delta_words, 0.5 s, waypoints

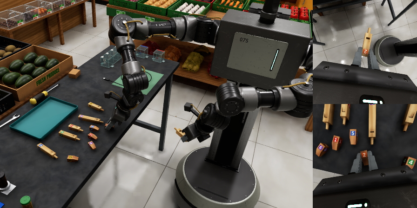R -154 828 948, -51 86 2, 4 0 100, 18. L 170 727 787, -30 86 41, 80 0 60, 17. Camera 843, 4 59 81, 100 -7 0

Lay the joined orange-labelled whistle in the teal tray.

R right 32 up 61 near 11 ccw 17 close 18 L right 0 tipaway 0 close 17
